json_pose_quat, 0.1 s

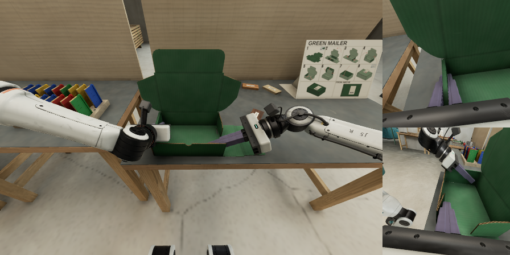R 431 -76 822, 1 88 -47, 100 -1 0, 0. L 547 128 812, 83 -1 -55, -1 -100 0, 9. Base. Head 0 44. Camera 152 -1 1180, 72 0 -70, -1 -100 0
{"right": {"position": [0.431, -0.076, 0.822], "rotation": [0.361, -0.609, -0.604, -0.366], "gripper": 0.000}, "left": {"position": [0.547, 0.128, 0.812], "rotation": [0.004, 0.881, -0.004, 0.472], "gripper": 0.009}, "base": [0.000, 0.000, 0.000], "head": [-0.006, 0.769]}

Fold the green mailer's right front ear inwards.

{"right": {"position": [0.429, -0.076, 0.821], "rotation": [0.362, -0.608, -0.605, -0.365]}, "left": {"position": [0.548, 0.128, 0.811], "rotation": [0.001, 0.878, 0.000, 0.478], "gripper": 0.000}}
